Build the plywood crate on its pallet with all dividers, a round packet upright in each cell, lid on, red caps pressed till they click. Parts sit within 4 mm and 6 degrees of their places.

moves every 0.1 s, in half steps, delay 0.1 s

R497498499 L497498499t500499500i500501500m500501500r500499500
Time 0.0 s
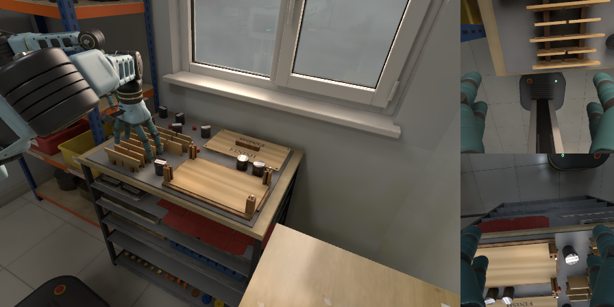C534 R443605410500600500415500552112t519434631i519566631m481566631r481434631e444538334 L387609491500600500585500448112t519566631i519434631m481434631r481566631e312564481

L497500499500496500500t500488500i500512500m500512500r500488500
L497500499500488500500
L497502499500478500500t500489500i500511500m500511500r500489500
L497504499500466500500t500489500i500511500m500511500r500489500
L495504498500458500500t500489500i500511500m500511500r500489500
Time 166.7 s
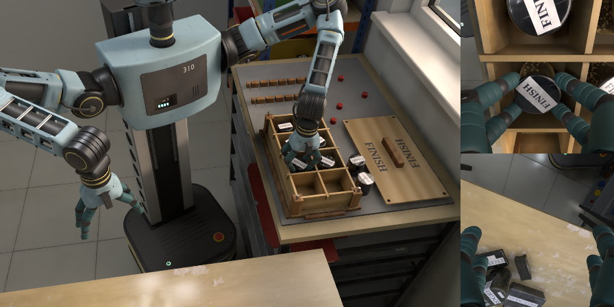C547 R435695383500600500584500554112t519434631i519566631m481566631r481434631e367627415 L557725454500600500599500516033t519525630i519475631m481476630r481524631e571631518

Lt499491498i501516495m501514496r501484495
Li501516495m501514496r501484495
Li501515496m501514496r501484495
L498504502t500492498i501513496m501512496r501487496
Lt500496500i500505499m500505499r500494499
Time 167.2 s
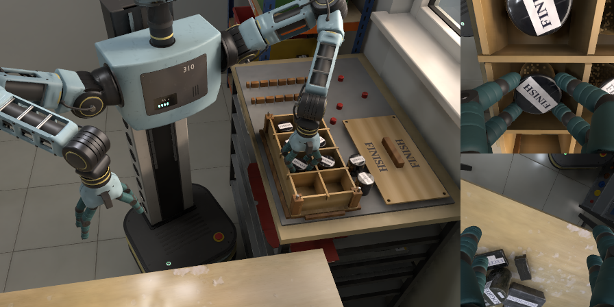C547 R435695383500600500584500554112t519434631i519566631m481566631r481434631e367627415 L557726454499600500599501516034t519525630i519475631m481476630r481524631e571632518

L498506502t500501500i500499500m500499500r500501500
Lt500503500i500497500m500497500r500502500
L498504502t500503500i500496500m500496500r500503500
Lt500503500
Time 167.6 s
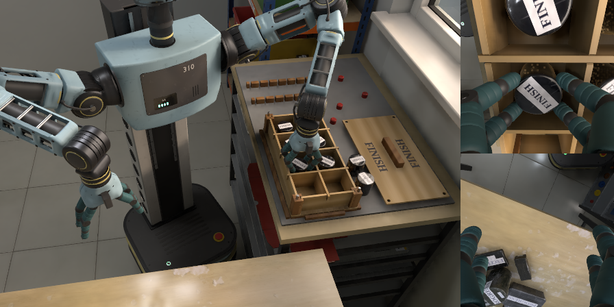C547 R435695383500600500584500554112t519434631i519566631m481566631r481434631e367627415 L557726454500600500599500516035t519527630i519476630m481476630r481527631e571632518

L498502502i500495501m500495501
L500500502i500494501m500494501r500502500
L500498502t500503500i500493501m500493501
L498486502i500492501m500493501r500502500
L498470502t499504500i500492501m500493501
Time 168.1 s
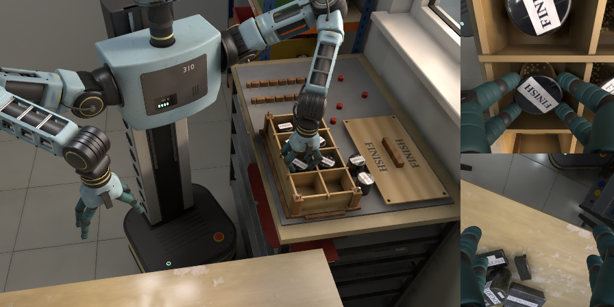C547 R435695383500600500584500554112t519434631i519566631m481566631r481434631e367627415 L557725454500600500599500516038t519528630i519474630m481474630r481528631e571632518

L502452500500504500500m500494501e497496522
L508440501500510500500t500499500m500498500e496498528
L523450497500522500500t500499500i500500499m500501500r500501500e501504522
L537468495500532500500i500502500
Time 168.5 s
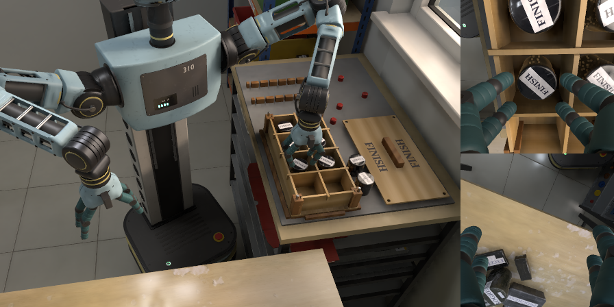C547 R435695383500600500584500554112t519434631i519566631m481566631r481434631e367627416 L558718453500600500599500513047t519530630i519467631m481468631r481529631e570631522

L546488492500542500500t500500501r500501500
L550498491500546500500
L549502493500548498500
L551500493500548498500
